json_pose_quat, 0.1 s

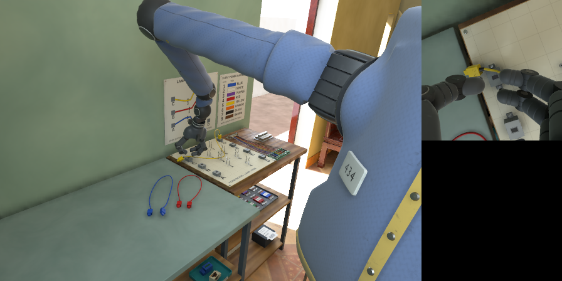R 370 -995 59, 21 -28 -94, -94 -31 -12, 17, tips 0 -21 159, 15 19 160, -15 18 160. Base. Camera 399 287 684, -10 -91 -40, -100 9 5
{"arm": {"position": [0.370, -0.995, 0.059], "rotation": [0.051, 0.791, -0.586, 0.171], "gripper": 0.017, "thumb": [0.000, -0.021, 0.159], "index": [0.015, 0.019, 0.160], "middle": [-0.015, 0.018, 0.160]}, "base": [0.000, 0.000, 0.000]}

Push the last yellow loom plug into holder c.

{"arm": {"position": [0.374, -0.996, 0.060], "rotation": [-0.017, 0.729, -0.663, 0.171], "gripper": 0.024, "thumb": [0.000, -0.024, 0.159], "index": [0.015, 0.022, 0.161], "middle": [-0.015, 0.022, 0.161]}, "base": [0.000, 0.000, -0.001]}
